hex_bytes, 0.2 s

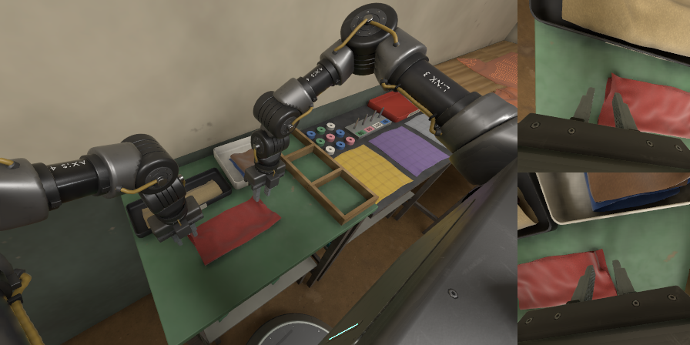R 36 576 436, -4 100 -4, 82 6 57, 31. L -166 576 291, 4 100 4, 81 -6 59, 32. Base. Camera 615, 3 74 67, 100 -5 0

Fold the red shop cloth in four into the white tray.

7667D07DE7F181A7FDB6F76284A7DC81B804801B57800800800
